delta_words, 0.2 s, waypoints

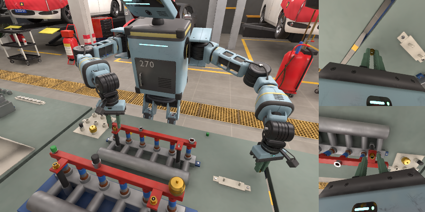R -201 474 584, -1 100 0, -100 -1 -1, 28. L 425 598 448, 0 100 0, -99 0 -13, 12. Base. Camera 1486, 0 54 84, 100 0 0

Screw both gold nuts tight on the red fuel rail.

R right 0 L left 34 up 54 away 3 ccw 7 close 11 B500500500
